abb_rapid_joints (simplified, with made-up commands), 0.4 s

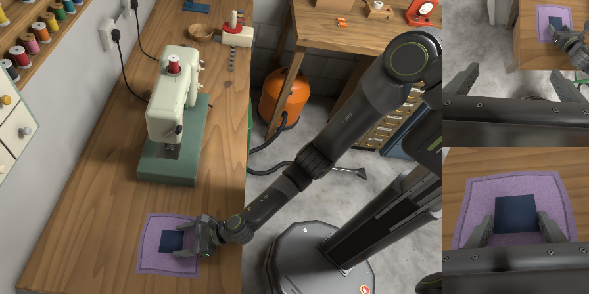R joints 12 6 59 -51 -39 -103, 574 -386 16, 61 -54 -58, -66 -75 0, 69. L joints 36 -16 89 14 -99 154, 590 -34 294, 26 -50 -82, -75 -64 15, 110. Torso joints 869. Camera 733 -125 891, -45 -42 -79, -77 64 10
T_ROB_R: MoveAbsJ [12.2,6.1,58.8,-50.7,-39.3,-103.0], v10, fine, tool0;
T_ROB_R: g_MoveTo 69.3;
T_ROB_L: MoveAbsJ [35.9,-15.9,89.1,14.5,-99.3,153.7], v10, fine, tool0;
T_ROB_L: g_MoveTo 110.0;
Set_torso [869.4];

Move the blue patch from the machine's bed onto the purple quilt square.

T_ROB_R: MoveAbsJ [12.2,6.2,58.7,-50.5,-39.2,-103.0], v10, fine, tool0;
T_ROB_R: g_MoveTo 80.3;
